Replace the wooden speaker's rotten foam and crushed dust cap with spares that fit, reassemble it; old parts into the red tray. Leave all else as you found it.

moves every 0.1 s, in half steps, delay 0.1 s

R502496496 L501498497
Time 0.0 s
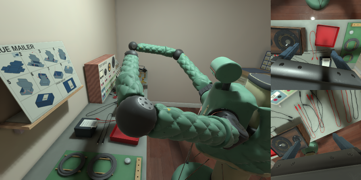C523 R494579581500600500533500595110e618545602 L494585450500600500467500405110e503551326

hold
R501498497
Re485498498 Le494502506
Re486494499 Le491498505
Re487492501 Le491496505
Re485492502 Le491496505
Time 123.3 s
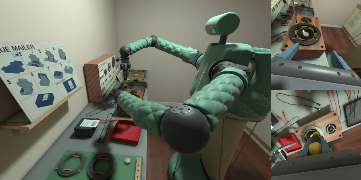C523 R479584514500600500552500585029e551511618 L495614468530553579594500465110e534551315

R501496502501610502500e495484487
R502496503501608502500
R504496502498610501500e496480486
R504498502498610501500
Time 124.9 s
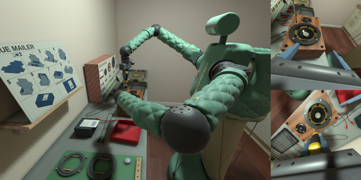C523 R479584514500600501430501428029e555483606 L495614468530553579594500465110e534551315

R504506502500566500500
R503510501
R504508502
R502502503500492500500
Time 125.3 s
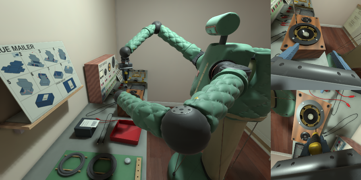C523 R480586514500600501408500461029e555480603 L495614467530553579594500465110e533551315

R504502502500452500500
R504502502500408500500
R502502503500390500500e481550518
R502502503500386500500
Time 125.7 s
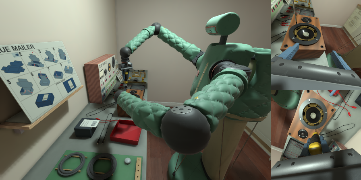C523 R480586514500600501426500432029e555485606 L495614468530553579594500465110e533551315

R504502502500388500500
R502502503500388500500e483548515
R502502503500388500500
R502502503500386500500e485544509
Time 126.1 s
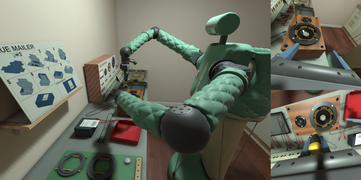C523 R480586514499600500512501401029e553495611 L495614468530553579594500465110e533551315

R502502503500386500500
R502502503500388500500e486542508
R502502503500388500500
R501502502500388500500e484540505
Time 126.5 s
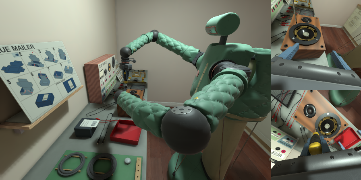C523 R480586514499600500583501444029e552502615 L495614468530553579594500465110e533552315

R501502502500390500500
R502502503500390500500e486536504
R502502503500388500500
R504502502500386500500e487536501
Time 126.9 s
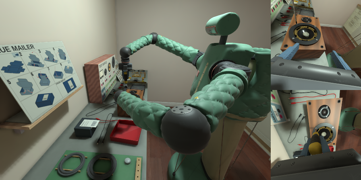C523 R479586514500600500597500523029e551508617 L495614468530553579594500465110e533551315

R503502501500386500500
R503502501500390500500e488530500
R501502502499388498500
R504502502499388498500
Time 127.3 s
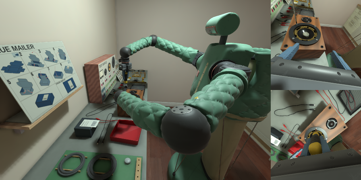C523 R479586514500600500548500588029e550513618 L495614468530553579594500465110e533552315

R504502502500386500500e488532500
R504500502500388500500
R504500502500396500500e488526495
R504500502500436500500
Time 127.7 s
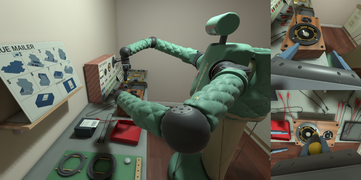C523 R479586514500600500476500597029e550516619 L495614468530553579594500465110e534551315

R504500502500474500500
hold
hold
R502490503
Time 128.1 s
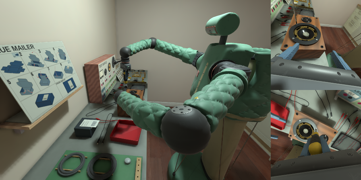C523 R480586514500600500449500586029e549517619 L495614468530553579594500465110e534552315

R501480502499502498500
R501482502500524500500
R503490501500548500500e492496491
R503494498500574500500e493488488
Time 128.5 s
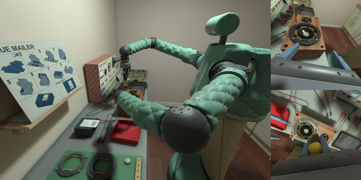C523 R479583514500600500456500590029e550516619 L495614468530553579594500465110e534552315

R503494494500598500500
R501496490498606501500e490486483
R500494488499608503500e488484479
R501494486500608500500e486482476
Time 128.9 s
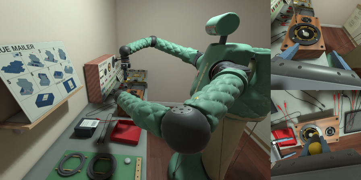C523 R479583512500600499521500598029e550512617 L495614468530553579594500465110e534551315

R501496483500606500500e484482472
R499494479500608500500e484478470
R498494478498610501500e483478468
R498494478499608503500e483478468
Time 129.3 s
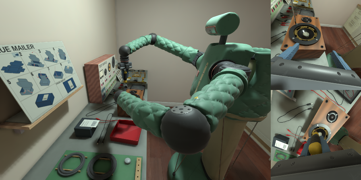C523 R478582507500600500591500542029e548504611 L495614468530553579594500465110e534551315

R500494477501608502500e483476464
R499496475500606500500e481476460
R499496475498606501500e483476459
R499496475498606501500e483476459
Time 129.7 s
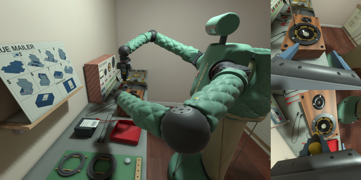C523 R478582502499600500593500463029e546497604 L495614468530553579594500465110e534551315

R499496475500608500500e483474456
R499498475500608500500e483472452
R500498477501608502500e484474454
R500498477500608500500e486472453
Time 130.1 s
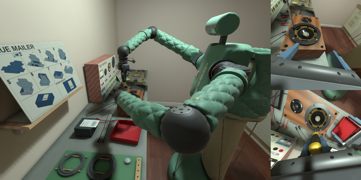C523 R477582497500600500545500411029e545491598 L495614468530553579594500465110e533551315

R499498479498608501500e488470449
R500500481501612502500e490468448
R500498481500614500500e491468445
R501498486498612501500e493466446
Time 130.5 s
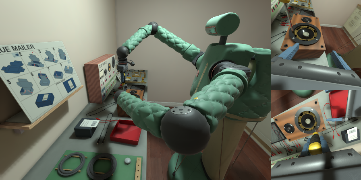C523 R476583491500600501454501411029e545479585 L495614468530553579594500465110e533551315

R501500490500612500500
R500498493500606500500
R501498497500582500500
R503496501500556500500
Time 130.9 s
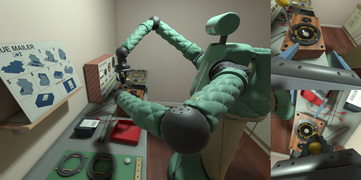C523 R476583488500600500406500465029e546471578 L495614468530553579594500465110e533551315

R504496502500528500500
R502496503500508500500
hold
hold
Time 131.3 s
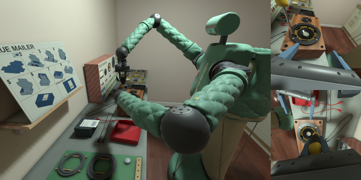C523 R476583488501600500400501491029e548468575 L495614468530553579594500465110e533551315

R503504501
R503510501
R503514501
R504514502501494502500
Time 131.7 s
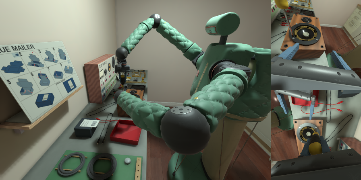C523 R476585488501600500400501490029e547469575 L495614468530553579594500465110e533551315

R504508502500454500500
R502504503500410500500e472556528
R503504505500388500500
R503504505500386500500
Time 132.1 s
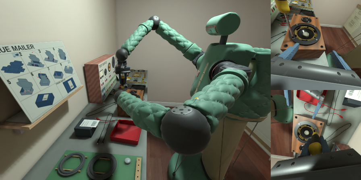C523 R476586488500600501414500448029e544476580 L495614467530553579594500465110e533551315

R502504503500384500500e473564530
R502504503500384500500
R502504503500386500500e476558521
R502502503500384500500
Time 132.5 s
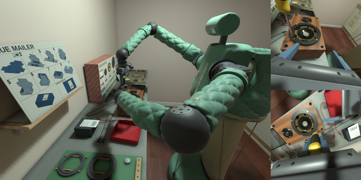C523 R476586488500600500473500404029e542485586 L495614468530553579594500465110e533552315

R502502503500386500500
R502502503500386500500e481554516
R502502503500390500500
R502502503501388502500e485544509
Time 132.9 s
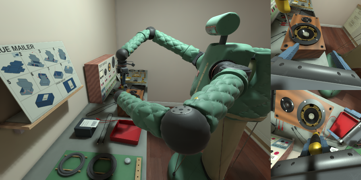C523 R476586488500600500556500417029e539494592 L495614468530553579594500465110e533551315

R502502503500390500500
R502502503500392500500
R502502503500390500500e485544506
R502502503500390500500
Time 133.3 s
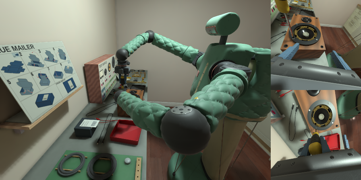C523 R476586488500600500600500495029e538504596 L495614468530553579594500465110e533551315

R502502503500390500500e485540502
R502502503500392500500
R503502501501392502500e486534496
R503502501500390500500
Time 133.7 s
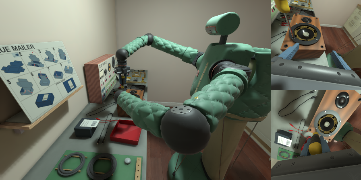C523 R476586488500600500571500571029e536510598 L495614468530553579594500465110e533551315

R501502502500392500500
R502502503500392500500e488536500
R502502503498390501500
R502502503500392500500e489532497
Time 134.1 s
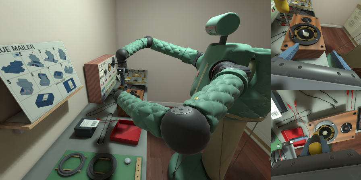C523 R475586488500600500497500600029e535516599 L495614468530553579594500465110e533551315

R503498501500408500500
R503490501500450500500
R504486502500502500500
R504486502500558500500e498490492
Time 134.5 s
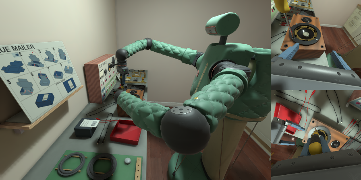C523 R475586488501600500448500585029e535517599 L495615468530553579594500465110e533551315

R504492502500596500500e497482488
R503494501499610503500e497482488
R502498503501608502500
R502496503500610500500e498486489
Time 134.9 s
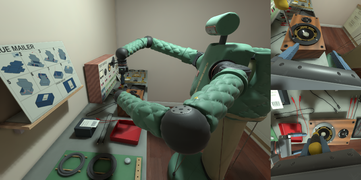C523 R476585488500600500506500600029e536513599 L495614468530553579594500465110e533551315

R502498503498608501500e499480487
R503496501498612501500
R503496501500610500500e497480483
R504496502500608500500
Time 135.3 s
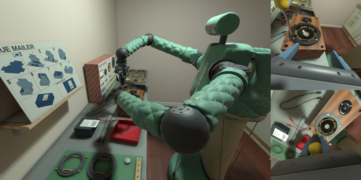C523 R475585488500600499584501554029e537505597 L495614468530553579594500465110e533551315

R504496502500610500500e499476482
R504498502500610500500
R503496501501610502500
R504496502501612502500e500474477
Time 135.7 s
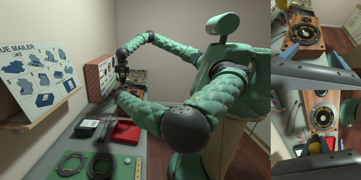C523 R476585488500600500599500485029e538500595 L495614468530553579594500465110e533551315

R504494502499608503500
R504496502498610501500e499472475
R503496501500612500500
R503496501500610500500
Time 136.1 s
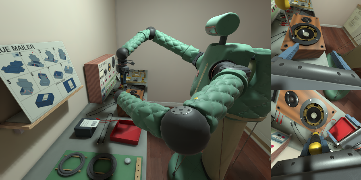C523 R476585488499600500545500411029e541490590 L495614468530553579594500465110e533551315

R503498501500612500500e501468467
R504496502500610500500
R504496502500612500500
R501496502500612500500e502466460
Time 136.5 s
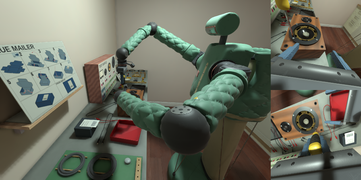C523 R476585488500600501472500404029e543482586 L495614468530553579594500465110e533551315

R501496502501614502500
R503500501501594502500
R504508502500548500500
R502512503
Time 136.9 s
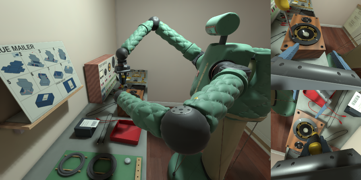C523 R476585488500600501410500457029e546472577 L495614467530553579594500465110e533551315

R502506503500502500500
R502502503500478500500
R504502502500430500500
R504502502500396500500e474558527
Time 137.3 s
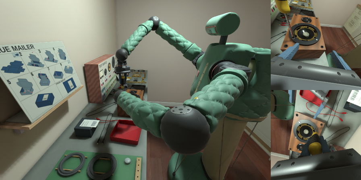C523 R476586488500600500412500453029e545474578 L495614468530553579594500465110e533551315

R502502503500386500500
R502502503500382500500
R502502503500384500500e476560526
R502502503500386500500
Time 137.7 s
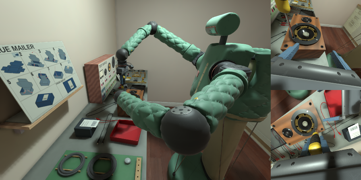C523 R476586488500600501473501404029e542484586 L495614468530553579594500465110e533552315

R502502503500388500500
R502502503500386500500e480556517
R502502503500388500500
R502502503500388500500e483548510
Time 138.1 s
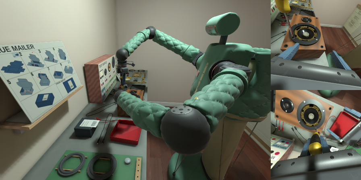C523 R476586488500600500563500422029e539495593 L495614468530553579594500465110e533551315

R502502503500386500500
R502502503501388502500
R502502503501388502500e484544505
R502502503500386500500
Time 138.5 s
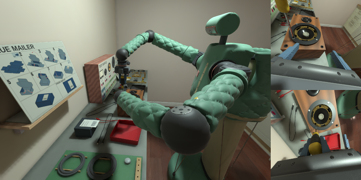C523 R476586488500600500599500484029e538501595 L495614468530553579594500465110e533551315

R502502503500386500500e485542502
R501502502500388500500
R501502502500386500500e485538498
R501502502500388500500
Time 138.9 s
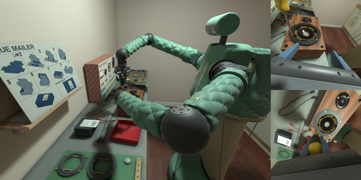C523 R475586488500600500571500571029e536509597 L495614468530553579594500465110e533551315

R504502502500386500500
R504502502498388501500e488538500
R502502503498390501500
R501502502500388500500
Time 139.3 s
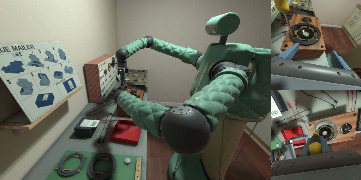C523 R476586488500600500504500600029e536513599 L495614468530553579594500465110e533551315

R501502502500412500500e489530497
R502502503500458500500
R504502502
hold
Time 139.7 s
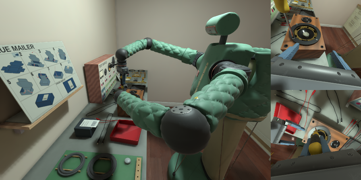C523 R475586488501600500447500585029e535517599 L495614468530553579594500465110e533551315

hold
R502494503
R502486503500508500500
R504486502500546500500
